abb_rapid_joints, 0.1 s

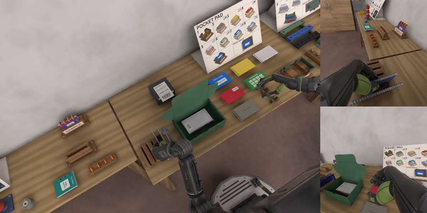R joints 2 78 -8 124 87 -23 39, 447 -223 202, 18 74 -65, 97 0 26, 25, tips 15 27 125, 21 67 125, 4 67 125, -12 68 122, -28 69 109. L joints 21 14 -7 112 -15 -103 104, 527 305 84, 59 -17 -79, 0 -98 20, 4, tips 15 -35 125, 21 -54 125, 4 -56 125, -13 -57 122, -28 -54 110. Torso joints 420. Base. Camera 188 324 1070, 46 -12 -88, -49 -86 -15
T_ROB_R: MoveAbsJ [1.7,77.5,-8.3,124.0,86.8,-23.1,38.6], vmax, fine, tool0;
T_ROB_R: g_MoveTo 25.1;
T_ROB_R: Set_thumb [14.5,26.6,124.6];
T_ROB_R: Set_index [20.9,66.8,125.4];
T_ROB_R: Set_middle [4.1,66.6,125.1];
T_ROB_R: Set_ring [-12.4,67.5,121.8];
T_ROB_R: Set_little [-27.6,69.5,109.5];
T_ROB_L: MoveAbsJ [21.1,13.5,-7.4,112.1,-15.5,-103.5,104.2], vmax, fine, tool0;
T_ROB_L: g_MoveTo 4.4;
T_ROB_L: Set_thumb [15.0,-35.4,124.7];
T_ROB_L: Set_index [21.0,-53.5,125.2];
T_ROB_L: Set_middle [3.6,-55.9,125.3];
T_ROB_L: Set_ring [-12.8,-56.9,121.9];
T_ROB_L: Set_little [-28.4,-54.4,109.7];
Set_torso [420.2];
Set_base [0.0,0.0,0.0];

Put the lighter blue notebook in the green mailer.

T_ROB_R: Set_thumb [14.6,26.4,124.6];
T_ROB_R: Set_index [20.9,66.9,125.0];
T_ROB_R: Set_middle [4.1,66.5,125.7];
T_ROB_R: Set_ring [-12.5,67.7,121.8];
T_ROB_R: Set_little [-27.6,69.3,109.5];
T_ROB_L: g_MoveTo 0.1;
T_ROB_L: Set_thumb [17.0,-51.8,118.9];
T_ROB_L: Set_index [20.3,-48.4,123.4];
T_ROB_L: Set_middle [4.6,-53.7,123.7];
T_ROB_L: Set_ring [-12.3,-55.3,120.8];
T_ROB_L: Set_little [-27.4,-53.0,109.2];
